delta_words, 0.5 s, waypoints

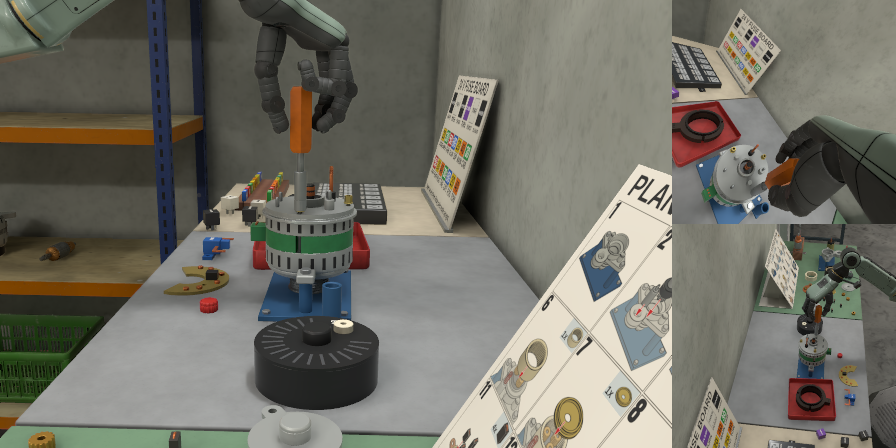R -42 68 802, -1 100 0, 90 1 43, 34, tips 19 30 149, 31 83 150, 8 82 150, -13 49 80. Base. Camera 323, 0 25 97, 100 -2 0

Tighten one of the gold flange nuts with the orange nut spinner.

R up 1 ccw 47 close 9t500505500i500495500m500494500r500500500 B500500500
